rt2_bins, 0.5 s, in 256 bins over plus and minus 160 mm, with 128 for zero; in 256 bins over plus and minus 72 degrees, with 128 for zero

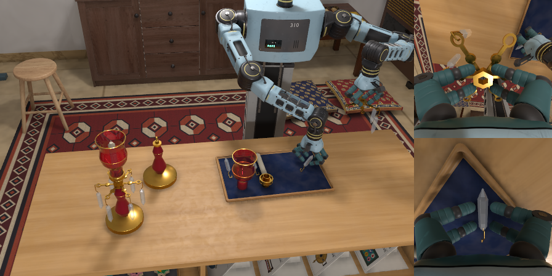R 458 102 7, 0 0 -100, 58 81 0, 20, tips 19 -18 109, 19 18 109, -19 18 109, -19 -18 109. L 397 278 249, 1 2 -100, 28 -96 -1, 21, tips 19 19 109, 19 -19 109, -19 -19 109, -19 19 109. Base. Camera 1699 -316 1118, -78 0 -62, 0 100 1

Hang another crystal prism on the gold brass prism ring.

0 128 128 125 128 128 128 224 128 131 128 128 124 128 128 124 128 128 132 128 128 128 128 128 128 128 240 128 128 128 128 128 129 128 128 128 128 127 127 128 128 128
